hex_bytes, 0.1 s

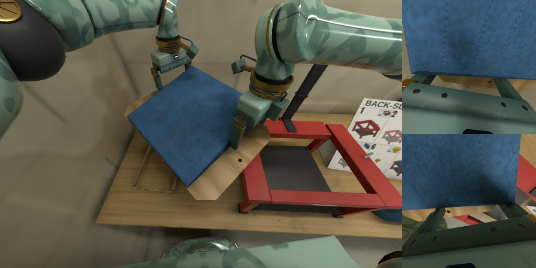R 125 271 226, 1 100 -1, 73 0 68, 110. L -93 278 448, -1 100 2, -73 1 -69, 110. Base. Camera 565, 0 78 62, 100 0 0

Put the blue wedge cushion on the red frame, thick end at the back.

8008008008008008000018008008008008008000007DC7E87F1
